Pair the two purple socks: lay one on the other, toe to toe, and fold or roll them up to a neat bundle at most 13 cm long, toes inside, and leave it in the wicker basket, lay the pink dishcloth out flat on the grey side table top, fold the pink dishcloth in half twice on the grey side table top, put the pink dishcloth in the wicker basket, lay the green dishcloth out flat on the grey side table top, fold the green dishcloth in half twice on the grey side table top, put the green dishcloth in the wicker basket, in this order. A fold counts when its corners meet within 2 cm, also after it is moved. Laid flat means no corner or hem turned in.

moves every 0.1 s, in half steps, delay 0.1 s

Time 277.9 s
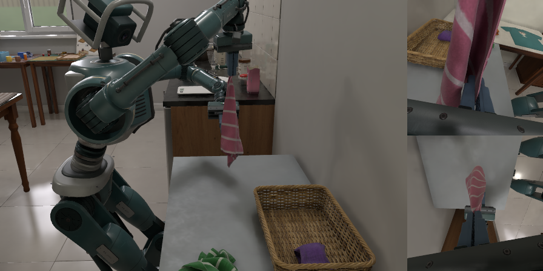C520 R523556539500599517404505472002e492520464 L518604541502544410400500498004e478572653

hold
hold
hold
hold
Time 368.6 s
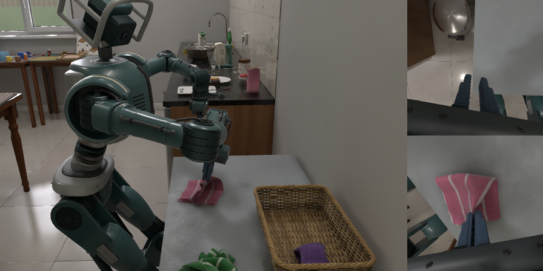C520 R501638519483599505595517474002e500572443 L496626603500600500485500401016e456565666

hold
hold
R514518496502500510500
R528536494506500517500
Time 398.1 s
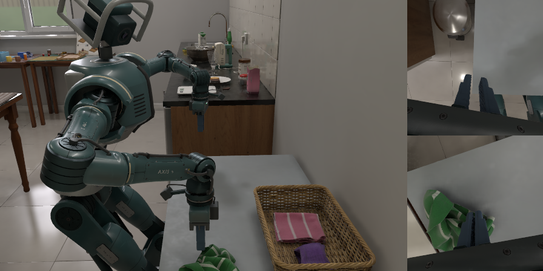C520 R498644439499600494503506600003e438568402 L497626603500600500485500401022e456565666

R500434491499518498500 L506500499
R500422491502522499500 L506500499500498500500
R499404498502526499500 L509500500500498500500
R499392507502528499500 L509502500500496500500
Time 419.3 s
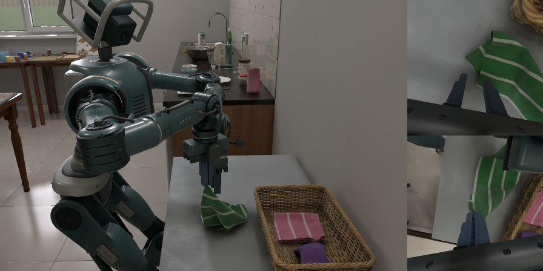C520 R501617462500600500587500549003e451563404 L508638499501600498527498404031e503573574

R492556460500514500500 L472502478500470500500e493498477
R492556464500514500500 L472502478500470500500e493494477
R494550468500514500500 L475500481500472500500
R495538476500510500500 L481500487500478500500
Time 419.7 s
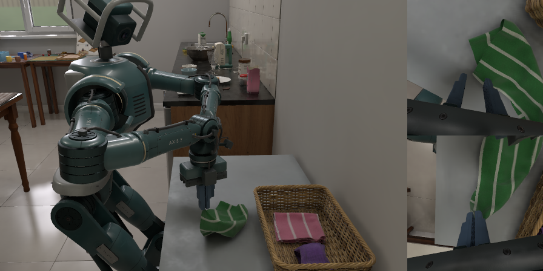C520 R499629453500600501592500540003e444566403 L502639494502600498548497413031e502573569

R496520486 L489500492
R498506496497502499500
hold
R501500502500500500500
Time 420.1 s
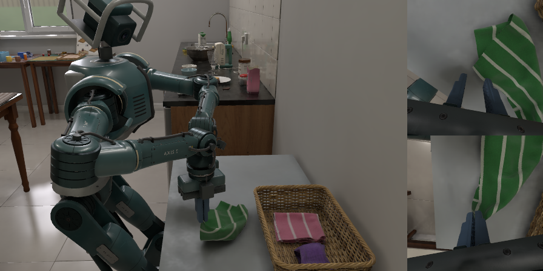C520 R499633451500600500593500536003e443567402 L500639493502600498554497416031e502573568

hold
hold
L502524499500504500500
L502548499500508500500
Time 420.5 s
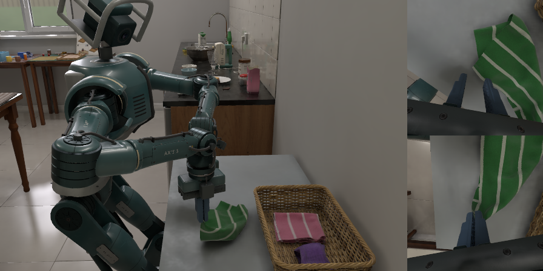C520 R499633451500600500593500537003e443567402 L501640493502600498554497416031e501574568

L501564497500508500500
L501564497500508500500
L500558500
L500542500
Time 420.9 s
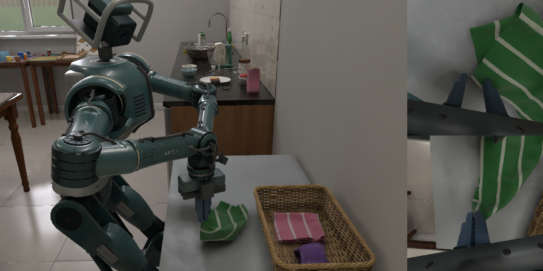C520 R499633451500600500593500537003e443567402 L501654492502600498549498413031e500581566

L500524500
hold
L499514503501500502500
hold
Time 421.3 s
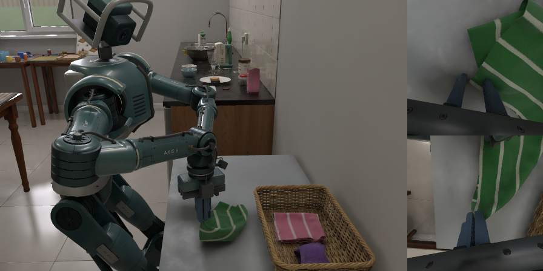C520 R499633451500600500593500537003e443567402 L501655492502600497549496413030e500582567

hold
L501512497503500501491
L504508494501500502482
L504508494501500502500
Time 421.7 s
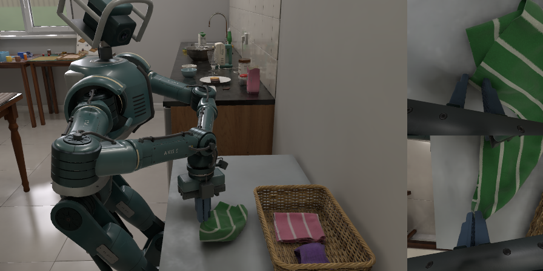C520 R499633451500600500593500537003e443567402 L501655491503600496549495413021e500582567

L503508496500500500492
L503508496500500500494
L501506497
L502504499500500500500
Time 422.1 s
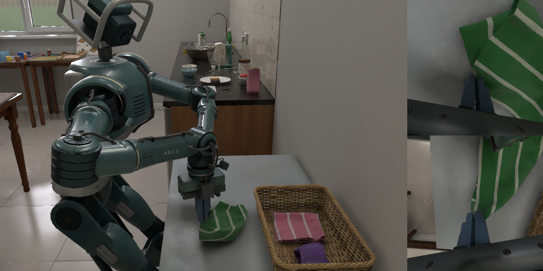C520 R499633451500600500593500537003e443567402 L502655490503600495549494413004e499583566

L502500499
hold
L502498499500500500495
L501484497e502484499
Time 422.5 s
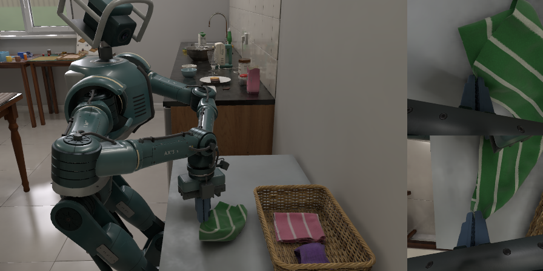C520 R499633451500600500593500537003e443567402 L502654490504600495548494413002e499582566

L502466495
L504454494
L502454495
L503470496
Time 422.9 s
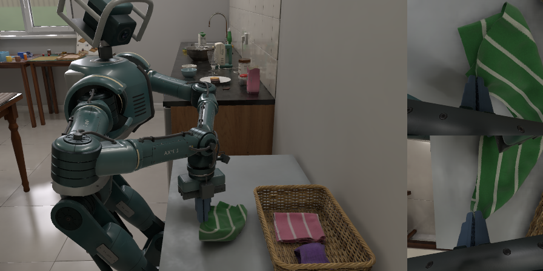C520 R499633451500600500593500537003e443566402 L503646489504600495548494413002e500577565

hold
hold
hold
R500496487500500500523
R500492471
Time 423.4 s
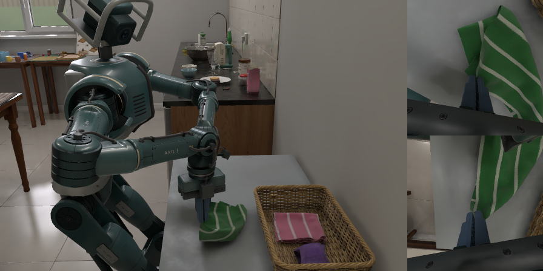C520 R499633451500600500593500537003e442566402 L503645488504600495548494413002e500577565

R500490462
R501490469500500500523 L500496500
R505484491507502501500 L501478497500510500500
R509474515513504500500 L504458494497522499500
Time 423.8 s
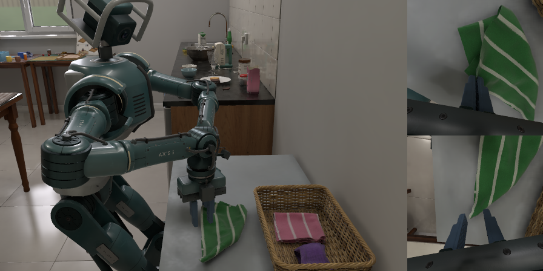C520 R499631444500600501593500536038e438566402 L503644488503600495548494412002e500576565

R513466532520506500500 L506440493499530498500
R515458542523506502500 L507426492499536498500e503460496
R520450548528506502500 L508410494499546498500e504448500
R521444554532508503500 L510400498498552496500e503446505
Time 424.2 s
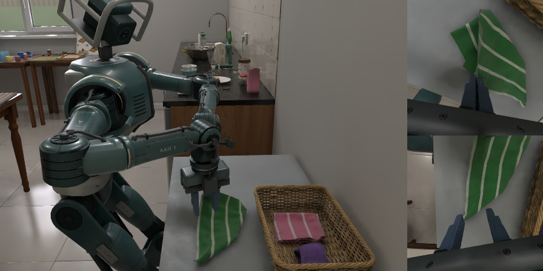C520 R502622452499599516595496532040e440566402 L504630487503600493525492403002e501567566

R522440560537510503500 L510392507498556496500e503448512
R524438561537508503500 L511388515498556496500e503448516
R524438561537508505500 L513390523498556496500e503450525
R523436562538508506500 L514390531497558495500e503450530
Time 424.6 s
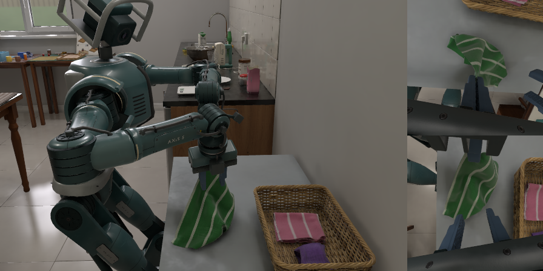C520 R507611463499593538596491525040e443565402 L506609488502600491489491401002e501559568

R523436562538508506500 L513394538497560495500e502450532
R524438561536508505500 L513396542497558495500
R524438561536508505500 L515398546497556495500
R523438562537506507500e526488508 L518402551499558494500
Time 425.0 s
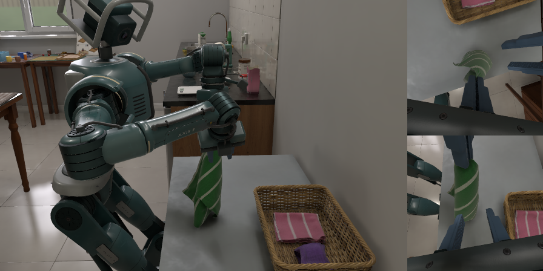C520 R513596478499577564598489515040e450563404 L509583497502599488444491418002e502546577

R524438561537506509500e528486509 L523410562498558492500e496456548
R524436561537506509500 L526418574497558493500e492450563
R522438560537506507500 L527434585497556493500e489454576
R522440560535506508500 L529448590498556492500e487460581
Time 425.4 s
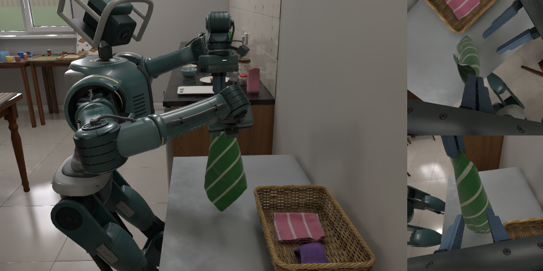C520 R518582491498556583599493508040e457561406 L514564511501599485415493448002e500537590

R521444554533504509500 L530466588498552492500e488474578
R520450548530502508500 L530478583497546495500e491492570
R516460539525502506500 L524486570498538496500e490494558
R513466533520502506500e521510508 L520490557500532496500e487492548
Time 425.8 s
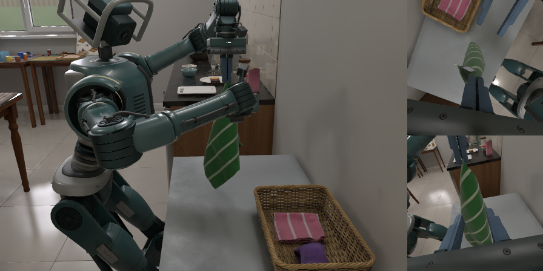C520 R522571502497536593600498504040e463560408 L520557530500598483402497482002e498533606

R509474524515502504500e516516506 L515494542500524496500
R506484517510502502500 L511496528498516496500
R503490507507500501500 L506498517499508498500
hold
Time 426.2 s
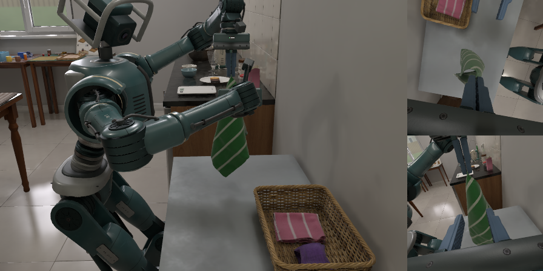C520 R524566507498526596600500502040e466562410 L523556538500598482400500497002e497534611

R500500500500500500500
hold
hold
hold
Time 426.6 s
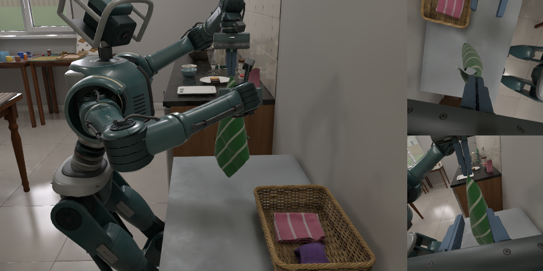C520 R524566507498526597600500502040e466562410 L523556538500598482400500498002e497534611

hold
hold
hold
hold
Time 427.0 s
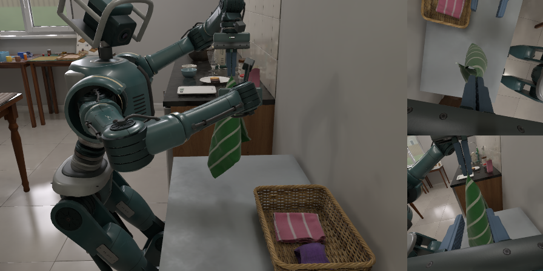C520 R524566507498526597600500503040e466562410 L523556538500598482400500498002e497534611

hold
hold
hold
hold
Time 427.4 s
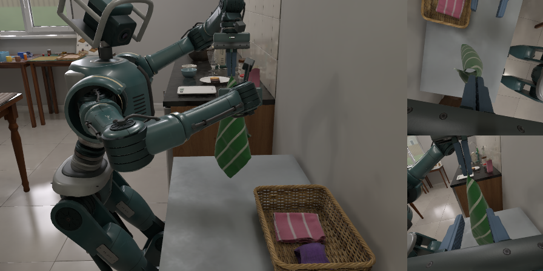C520 R524566507498526597600500503040e466562410 L523556538500598482400500498002e497534611

hold
hold
hold
hold
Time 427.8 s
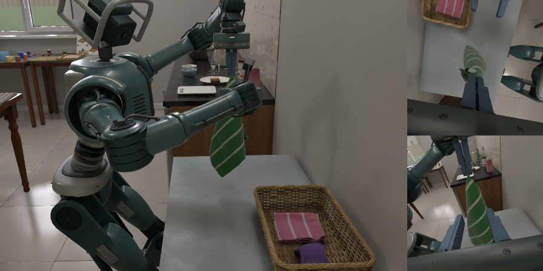C520 R524566507498526597600500503040e466562410 L523556538500598482400500498002e497534611

hold
hold
hold
hold
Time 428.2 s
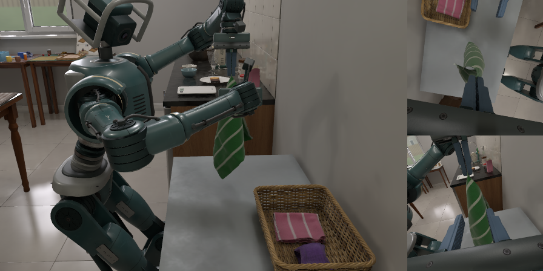C520 R524566507498526597600500503040e466562410 L523556538500598482400500498002e497534611

hold
hold
hold
hold
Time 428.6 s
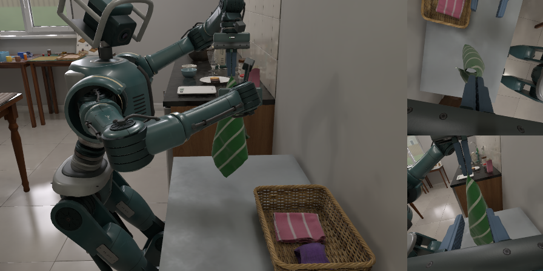C520 R524566507498526597600500503040e466562410 L523556538500598482400500498002e497534611

hold
hold
hold
hold
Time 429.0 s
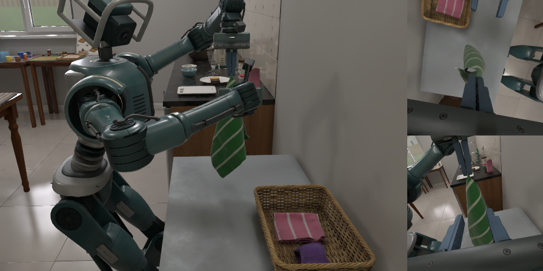C520 R524566507498526597600500503040e466562410 L523556538500598482400500498002e497534611

hold
hold
hold
hold
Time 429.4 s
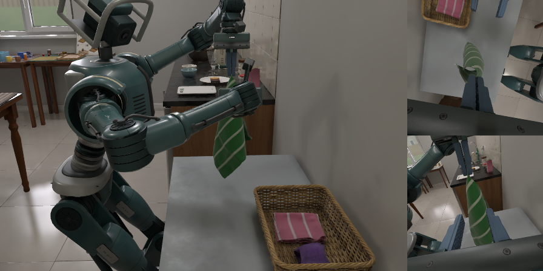C520 R524566507498526597600500503040e466562410 L523556538500598482400500498002e497534611

hold
hold
hold
hold
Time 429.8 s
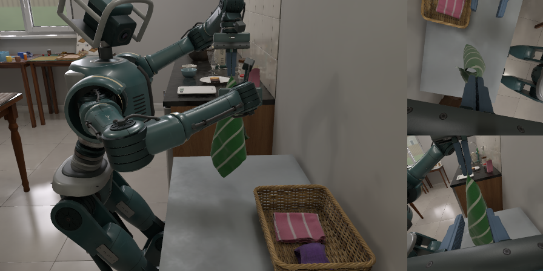C520 R524566507498526597600500503040e466562410 L523556538500598482400500498002e497534611

hold
hold
hold
hold
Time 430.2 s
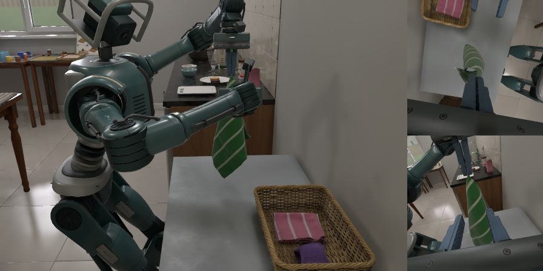C520 R524566507498526597600500503040e466562410 L523556538500598482400500498002e497534611

hold
hold
hold
hold
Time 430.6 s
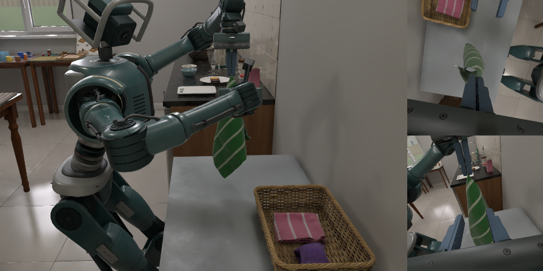C520 R524566507498526597600500503040e466562410 L523556538500598482400500498002e497534611

hold
hold
hold
hold
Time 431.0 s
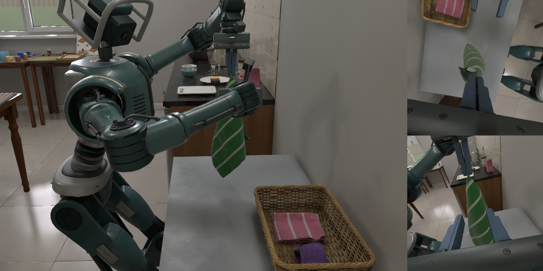C520 R524566507498526597600500503040e466562410 L523556538500598482400500498002e497534611

hold
hold
hold
hold
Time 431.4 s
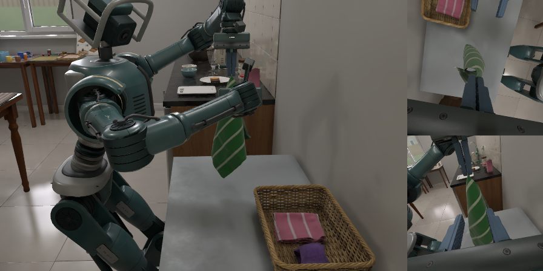C520 R524566507498526597600500503040e466562410 L523556538500598482400500498002e497534611

hold
hold
hold
hold
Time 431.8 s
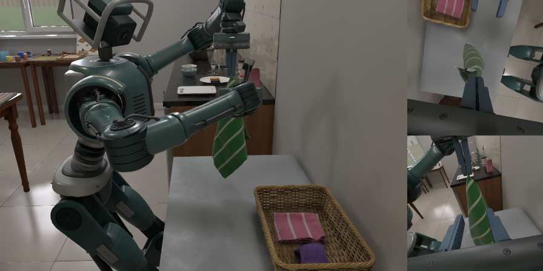C520 R524566507498526597600500503040e466562410 L523556538500598482400500498002e497534611

hold
hold
hold
hold
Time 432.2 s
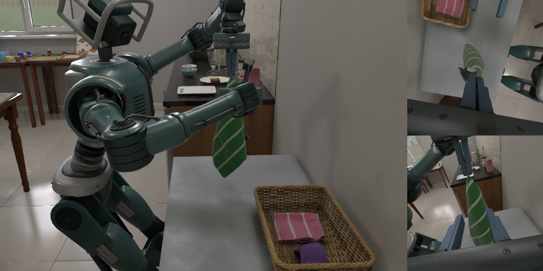C520 R524566507498526597600500503040e466562410 L523556538500598482400500498002e497534611

hold
hold
L500500500501516497500
L500500500499534494500
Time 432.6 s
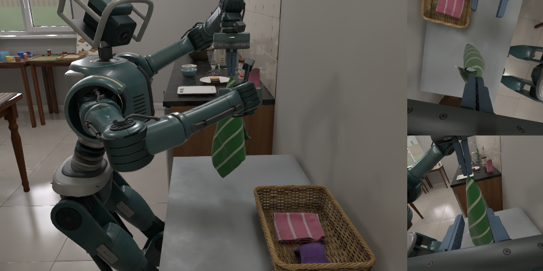C520 R524566507498526597600500503040e466562410 L523556538500598482400500499002e497534611

L500500500500546491500e495490503
L500500500500552491500
L500498500500554491500e500498500
L500502500500556491500
